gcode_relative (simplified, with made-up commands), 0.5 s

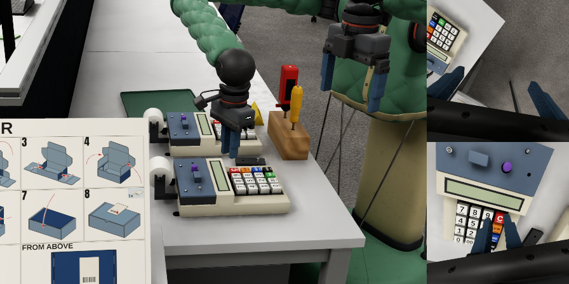R 750 155 108, 1 0 -100, 6 -100 0, 20. L 716 466 354, 0 0 -100, 0 100 0, 110. Base. Camera 1479 1145 711, -51 -74 -43, -84 55 5

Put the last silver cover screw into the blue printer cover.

T1 G91 G1 X-101.4 Y-49.0 Z-1.7 A-0.2 B0.1 C-13.4 S20.0
